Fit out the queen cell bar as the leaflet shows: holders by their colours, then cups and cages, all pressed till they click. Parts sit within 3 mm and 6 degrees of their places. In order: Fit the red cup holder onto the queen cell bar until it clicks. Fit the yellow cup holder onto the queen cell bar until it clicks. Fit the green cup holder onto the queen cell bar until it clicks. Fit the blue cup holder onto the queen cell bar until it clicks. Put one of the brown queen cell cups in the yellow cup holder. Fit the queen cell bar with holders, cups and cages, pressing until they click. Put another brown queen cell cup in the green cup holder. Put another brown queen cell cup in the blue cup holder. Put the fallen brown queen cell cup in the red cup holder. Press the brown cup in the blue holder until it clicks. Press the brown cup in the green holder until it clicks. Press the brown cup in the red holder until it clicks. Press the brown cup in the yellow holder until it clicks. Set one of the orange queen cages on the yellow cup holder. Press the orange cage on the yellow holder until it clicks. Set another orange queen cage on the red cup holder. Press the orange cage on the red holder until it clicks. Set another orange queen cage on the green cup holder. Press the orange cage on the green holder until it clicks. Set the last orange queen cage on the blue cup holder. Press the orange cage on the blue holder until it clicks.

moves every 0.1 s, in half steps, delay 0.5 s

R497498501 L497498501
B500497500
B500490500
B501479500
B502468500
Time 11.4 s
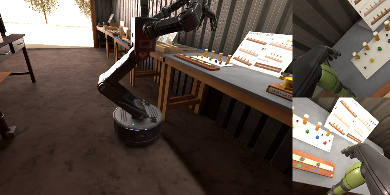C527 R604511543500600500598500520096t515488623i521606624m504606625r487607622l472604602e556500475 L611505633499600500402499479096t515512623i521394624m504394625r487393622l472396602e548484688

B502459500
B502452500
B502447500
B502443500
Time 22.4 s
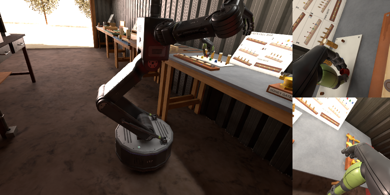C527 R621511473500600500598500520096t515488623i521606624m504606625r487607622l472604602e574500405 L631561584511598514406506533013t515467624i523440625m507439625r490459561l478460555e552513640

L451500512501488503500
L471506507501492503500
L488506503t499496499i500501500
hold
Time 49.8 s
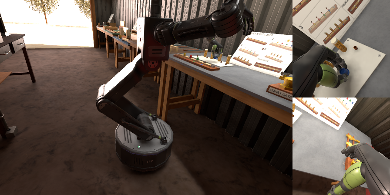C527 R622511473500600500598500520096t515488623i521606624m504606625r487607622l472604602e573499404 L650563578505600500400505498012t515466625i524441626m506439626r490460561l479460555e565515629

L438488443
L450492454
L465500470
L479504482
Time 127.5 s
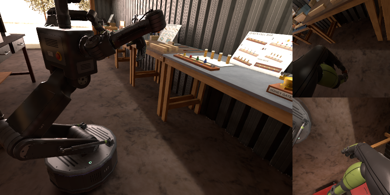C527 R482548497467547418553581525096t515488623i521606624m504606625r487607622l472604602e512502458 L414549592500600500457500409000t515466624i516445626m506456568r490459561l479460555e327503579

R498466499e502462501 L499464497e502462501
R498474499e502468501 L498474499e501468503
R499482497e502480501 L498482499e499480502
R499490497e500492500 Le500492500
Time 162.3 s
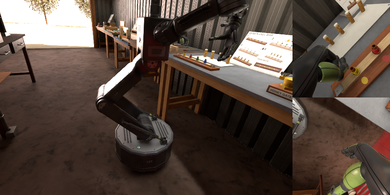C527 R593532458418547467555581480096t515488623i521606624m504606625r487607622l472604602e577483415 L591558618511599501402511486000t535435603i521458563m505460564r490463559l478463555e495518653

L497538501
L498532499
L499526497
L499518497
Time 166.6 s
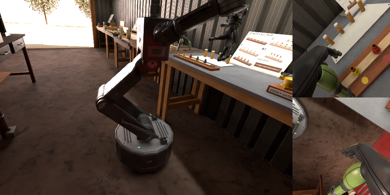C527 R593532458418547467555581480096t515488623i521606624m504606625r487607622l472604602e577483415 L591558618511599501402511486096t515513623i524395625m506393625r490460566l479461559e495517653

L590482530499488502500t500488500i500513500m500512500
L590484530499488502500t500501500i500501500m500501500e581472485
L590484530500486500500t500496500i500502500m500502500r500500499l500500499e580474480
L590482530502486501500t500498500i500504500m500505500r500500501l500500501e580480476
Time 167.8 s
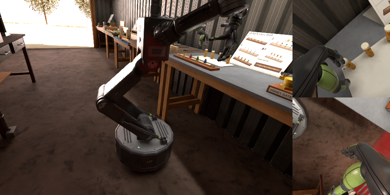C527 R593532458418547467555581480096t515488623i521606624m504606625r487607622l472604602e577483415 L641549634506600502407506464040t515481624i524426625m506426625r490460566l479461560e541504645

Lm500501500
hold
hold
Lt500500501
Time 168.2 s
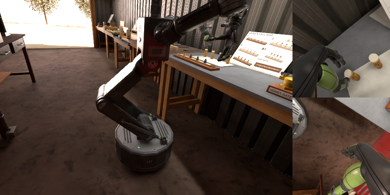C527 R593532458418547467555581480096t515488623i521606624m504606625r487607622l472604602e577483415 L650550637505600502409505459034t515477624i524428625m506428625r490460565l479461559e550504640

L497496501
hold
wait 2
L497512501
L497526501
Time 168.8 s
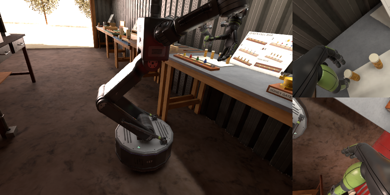C527 R593532458418547467555581480096t515488623i521606624m504606625r487607622l472604602e577483415 L651551638505600502409505459036t515479624i524428625m506428625r490460566l479461559e550504640

L497532501
L498526499
L498520499
L498512499
hold
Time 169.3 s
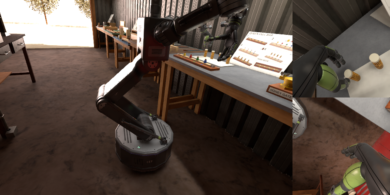C527 R593532458418547467555581480096t515488623i521606624m504606625r487607622l472604602e577483415 L651552638505600502409505459036t515479625i524428625m506428625r490460566l479461559e550505640

hold
Lt500493500i500506500m500506500
Lt500488500i500512500m500512500
Lt500497499i500501500m500501500
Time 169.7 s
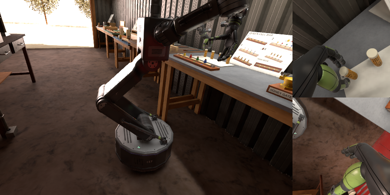C527 R593532458418547467555581480096t515488623i521606624m504606625r487607622l472604602e577483415 L650558638505600502409505459036t515479625i524428625m506428625r490460566l479461559e550507641

Lt500493498i499503499m500503499r500500498l500500499
L498494499r500500497l500500497
L498478499t500494499m500504499r500500497
L493460497r500500497l500500497
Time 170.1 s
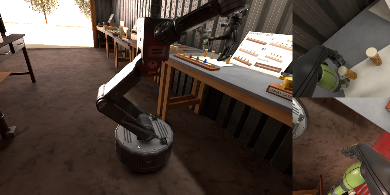C527 R593532458418547467555581480096t515488623i521606624m504606625r487607622l472604602e577483415 L650559638505600502409505459033t515477625i524429625m506429625r490460566l479461559e550508641

L469452487i500502500r500500497
L439454474l500499498
L417462464r500499498
L407472458
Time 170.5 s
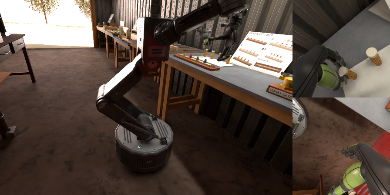C527 R593532458418547467555581480096t515488623i521606624m504606625r487607622l472604602e577483415 L650559638505600502409505459021t515470624i523435625m506434625r490460565l479461558e550507641

L405478457
L405480457r499499499l500499499e437496521
L405480457
L403482458
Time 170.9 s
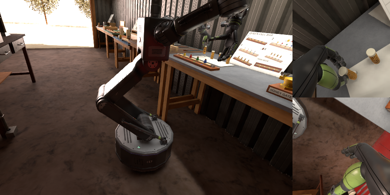C527 R593532458418547467555581480096t515488623i521606624m504606625r487607622l472604602e577483415 L644550635505600502409505459020t515470624i523435625m506434625r490460561l479461555e544504643

L403482458
L407482458
L418486463501500503500
L431490468
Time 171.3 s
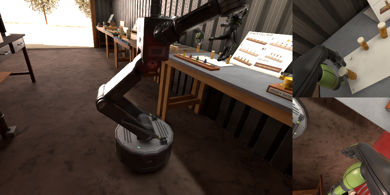C527 R593532458418547467555581480096t515488623i521606624m504606625r487607622l472604602e577483415 L624545627506600502409506459020t515470624i523435625m506434625r490459560l478460554e530504649

L453498478
L471504487
L487504494
hold
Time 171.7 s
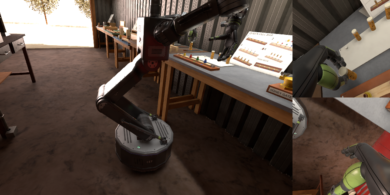C527 R593532458418547467555581480096t515488623i521606624m504606625r487607622l472604602e577483415 L604541618506600502409506459020t515470624i523435625m506434625r490458559l478459553e517506652

hold
hold
hold
hold
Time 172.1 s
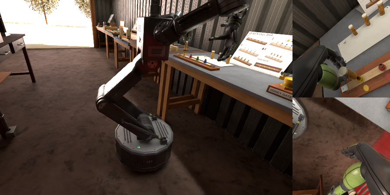C527 R593532458418547467555581480096t515488623i521606624m504606625r487607622l472604602e577483415 L593540613505600503409506459020t515470624i523435625m506434625r490458559l478459553e512507653

L499512497496500500500
L502526496492500499500
L501530498
L500526500
L498522499
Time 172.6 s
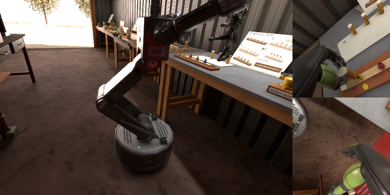C527 R593532458418547467555581480096t515488623i521606624m504606625r487607622l472604602e577483415 L592541613505600502409505459020t515470624i523435625m506434625r490458559l478459553e512507653

L499518497
L498516499
L498512499
L498508499
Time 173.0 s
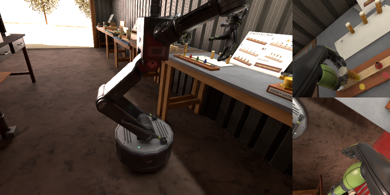C527 R593532458418547467555581480096t515488623i521606624m504606625r487607622l472604602e577483415 L593545612505600499409504459020t515470624i523435625m506434625r490458559l478459553e510509653

L500506500t501496499m500502499
L500504500t500499500i500501500m500501500
Lt500501500i500499500m500499500
Lt500503500i500497500m500497500
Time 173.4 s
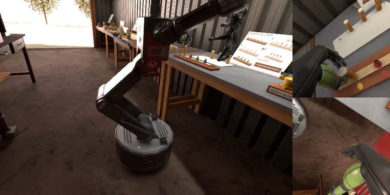C527 R593532458418547467555581480096t515488623i521606624m504606625r487607622l472604602e577483415 L593550612505600499409504459020t515470624i523435625m506434625r490458559l478459553e510510653

Lt500503500i500497500m500497500
hold
L498496499t500502500r500501503l501501502
L498490499r500502503l500501504
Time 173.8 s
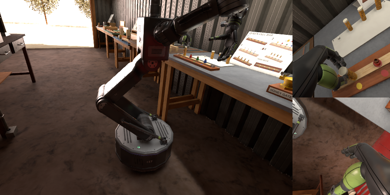C527 R593532458418547467555581480096t515488623i521606624m504606625r487607622l472604602e577483415 L593552612505600499409504459021t515470624i524435625m506434625r490458559l478459553e510511653

L498484499r501502503l500500503
L500480500t500501500r500501503l500500502
L499478497r500500502l500500502
L499484497r500500502
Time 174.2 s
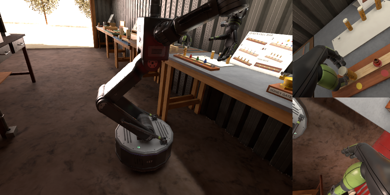C527 R593532458418547467555581480096t515488623i521606624m504606625r487607622l472604602e577483415 L593552612505600499409504459027t515473624i524432625m506431625r490458559l478459553e510511653

hold
Lr500499501l501501501
Lr500499501
hold
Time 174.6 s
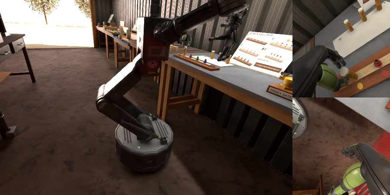C527 R593532458418547467555581480096t515488623i521606624m504606625r487607622l472604602e577483415 L593549612505600499409504459028t515474624i524432625m506431625r490461563l478460557e510510653

hold
L498502499
L497502501t500496500i500505500m500505500
hold
Lt500496500i500505500m500505500
Lt500496500i500505500m500505500
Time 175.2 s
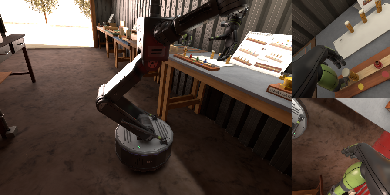C527 R593532458418547467555581480096t515488623i521606624m504606625r487607622l472604602e577483415 L593547612505600499409504459029t515475624i524432625m506431625r490460566l479461559e510510653

Li500505500m500505500
Lt500497500i500506500m500506500
Lt500496500i500506500m500506500
Lt500496500i500506500m500506500
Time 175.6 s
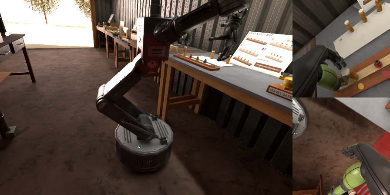C527 R593532458418547467555581480096t515488623i521606624m504606625r487607622l472604602e577483415 L593548612505600499409504459021t515472624i524436625m506435625r490460566l479461559e510510653

Lt500496500i500506499m500506499
Lt500496500m500505499
L500500500t500496500m500503500
L500506500t500496500i500501500
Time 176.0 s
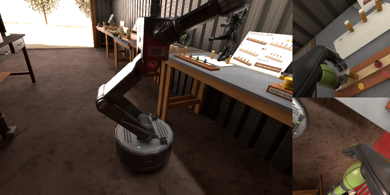C527 R593532458418547467555581480096t515488623i521606624m504606625r487607622l472604602e577483415 L593548612505600499409504459011t515468624i524442626m506442626r490460566l479461559e510510653

L498510499t500496500
L499514497i500499500
L499520497t500495498i499502499m500502499
L498528499t501493497m500503499r500500498l500500498
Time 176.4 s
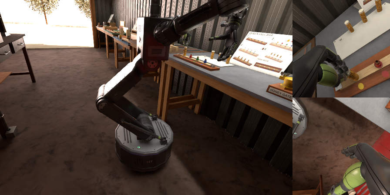C527 R593532458418547467555581480096t515488623i521606624m504606625r487607622l472604602e577483415 L593548613505600499409504459000t515463624i524449625m507449625r490460566l479461559e510510653

L497534501t501492497i499502499r500500497
Lt501490497i499502500m499502500r500500497l500500497
L497530503i499503499m499503499r500500497
L498514504t502488496r500500497l501499498
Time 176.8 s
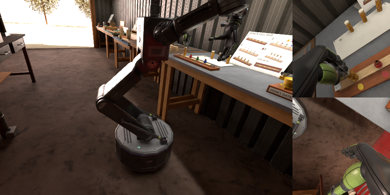C527 R593532457418547467555581480096t515488623i521606624m504606625r487607622l472604602e577482415 L593549612506600499409505459000t515461625i524449625m506451624r490460566l479461559e510511653

L497498503m500503499e498490499
L499492502t501495498i500498500m501497500r500499500
L499490502t500509500i501486501m501485501r500500502l500500502
L498492499t500519501i502483501m501479501l500500503
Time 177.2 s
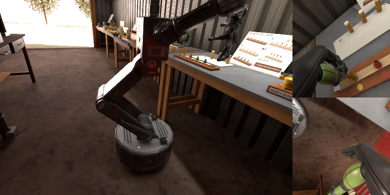C527 R593532457419548467555581480096t515488623i521606624m504606625r487607622l472604602e577482415 L593549612507600500409507459000t514461624i523451625m506452624r490460563l479461557e510511653

Lt500519501i500482500m500481501r500500502
Li500489500r500500502l500500502
Lr500500502
Lr500500502l500501501
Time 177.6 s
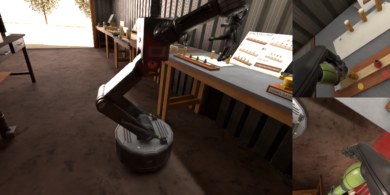C527 R593532458418547467555581480096t515488623i521606624m504606625r487607622l472604602e577483415 L593549613505600499409504459000t515459623i523448625m506450624r490459561l479460555e510510653

hold
hold
hold
L513490501
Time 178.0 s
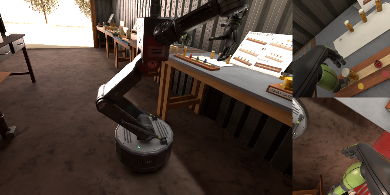C527 R593532458418547467555581480096t515488623i521606624m504606625r487607622l472604602e577483415 L593548612505600499409504459034t515478624i524429625m507429625r490460564l479460558e510509653

L532482503500502500500
L564482504500504500500
L591488506502506501500
L603492508502508501500
L605490508503508499500
L607490509501508498500e576478474
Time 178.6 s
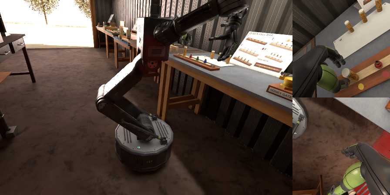C527 R593532458418547467555581480096t515488623i521606624m504606625r487607622l472604602e577483415 L594547613505600499409504459036t515479624i524428625m507428625r490460565l479461559e511509653

L607490509501508498500e576480470
L605490510503508497500e576486465
L605492508503508497500
L607494509501508498500
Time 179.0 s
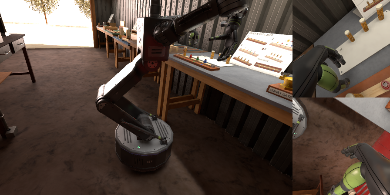C527 R593532458418547467555581480096t515488623i521606624m504606625r487607622l472604602e577483415 L612545614504600499407503463036t515479624i524428625m507428625r490460565l479461559e524504651

L603498509501508498500
L579514508503506497500
L551530507503506497500
L523534503
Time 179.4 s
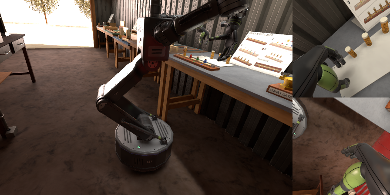C527 R593532458418547467555581480096t515488623i521606624m504606625r487607622l472604602e577483415 L635543616504600500405504469036t515479624i524428625m507428625r490460565l479461559e541500644

L504526502501502498500
L497514501
hold
hold
